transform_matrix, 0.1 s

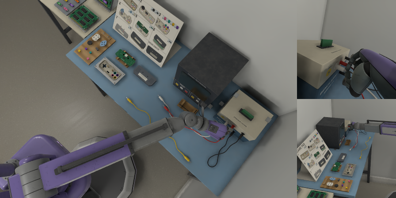R 721 -453 84, 47 -36 -81, 4 -91 42, 0, tips 14 40 103, 21 52 101, 7 34 79, -8 30 71, -17 31 63. Base. Camera 371 -277 1056, 22 21 -95, 64 -77 -2
matrix: 0.882 0.040 0.470 0.721 0.231 -0.905 -0.356 -0.453 0.411 0.423 -0.807 0.084; gripper: 0.000; thumb: 0.014 0.040 0.103; index: 0.021 0.052 0.101; middle: 0.007 0.034 0.079; ring: -0.008 0.030 0.071; little: -0.017 0.031 0.063
base: 0.000 0.000 0.000

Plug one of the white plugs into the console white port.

matrix: 0.885 0.048 0.464 0.723 0.235 -0.905 -0.355 -0.452 0.403 0.423 -0.812 0.082; thumb: 0.018 0.050 0.098; index: 0.021 0.045 0.097; ring: -0.008 0.029 0.070; little: -0.017 0.032 0.064
base: 0.001 0.000 0.001
